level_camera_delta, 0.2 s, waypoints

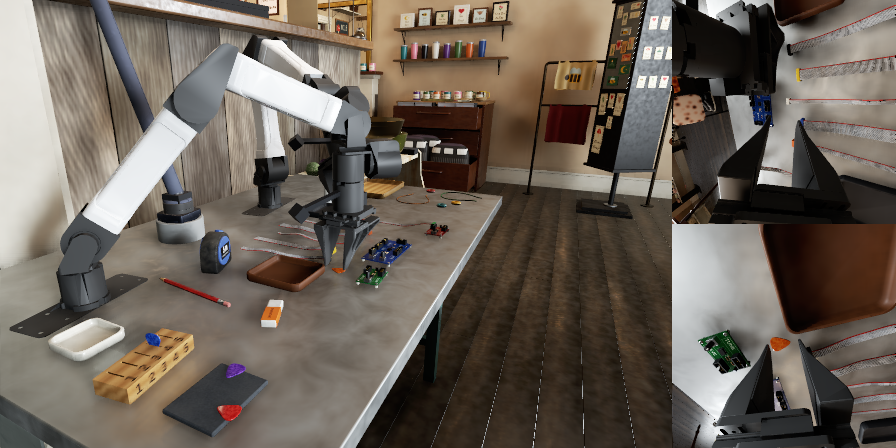R -1 308 725, 0 100 3, -86 -1 51, 37. L 6 222 870, 27 85 -45, -59 52 62, 33. Camera 325, 0 31 95, 100 0 0

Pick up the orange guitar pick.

R505498500500498499500 L500500500500500500500
